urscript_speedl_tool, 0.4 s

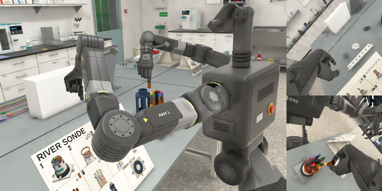R 18 342 1139, 0 100 -1, -11 -1 -99, 4, tips 15 33 125, 15 60 126, 7 45 65, -10 42 58, -22 41 52. L -223 295 795, 0 100 0, 69 0 -72, 9, tips 15 -30 124, 15 -65 125, 6 -43 74, -10 -40 66, -22 -39 60. Base. Camera 626, -1 34 94, 100 3 0

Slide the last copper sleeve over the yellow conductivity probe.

speedl(in_tool([0.018, 0.011, 0.036, 0.00, 0.00, -0.15]), a=5) # right
rq_move(255) # right
set_thumb([0.000, 0.000, 0.000]) # right
set_index([0.000, 0.000, 0.000]) # right
set_middle([0.000, 0.000, 0.000]) # right
set_ring([0.000, 0.000, 0.000]) # right
set_little([0.000, 0.000, 0.000]) # right
speedl(in_tool([0.000, 0.001, 0.000, 0.00, 0.00, 0.00]), a=5) # left
rq_move(230) # left
set_thumb([0.000, 0.000, 0.000]) # left
set_index([0.000, 0.000, 0.000]) # left
set_middle([0.000, 0.000, 0.000]) # left
set_ring([0.000, 0.000, 0.000]) # left
set_little([0.000, 0.000, 0.000]) # left
set_base([0.000, 0.000, 0.000])
